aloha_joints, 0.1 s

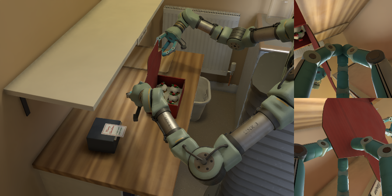R joints 52 20 -18 60 116 -100 -66, 656 -119 185, 20 86 -47, -40 51 76, 30, tips 0 -23 147, 20 11 146, -20 11 146. L joints 40 50 -41 102 83 -48 -87, 612 204 174, 64 -59 -50, 68 74 0, 0, tips 0 7 147, 6 -4 147, -7 -4 147. Torso joints 469. Base. Camera 151 979 886, 36 -68 -64, -88 -47 1
[0.691, 0.865, -0.718, 1.781, 1.441, -0.845, -1.520, 0.00, 0.000, 0.007, 0.147, 0.006, -0.004, 0.147, -0.007, -0.004, 0.147, 0.902, 0.346, -0.313, 1.047, 2.024, -1.737, -1.151, 0.21, 0.000, -0.023, 0.147, 0.020, 0.011, 0.146, -0.020, 0.011, 0.146, 0.469, 0.000, 0.000, 0.000]

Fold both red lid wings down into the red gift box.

[0.691, 0.865, -0.718, 1.781, 1.441, -0.845, -1.520, 0.00, 0.000, 0.002, 0.144, 0.001, -0.002, 0.144, -0.002, -0.002, 0.144, 0.901, 0.347, -0.313, 1.047, 2.023, -1.737, -1.152, 0.15, 0.000, -0.018, 0.147, 0.016, 0.009, 0.146, -0.016, 0.009, 0.146, 0.469, 0.000, 0.000, 0.000]
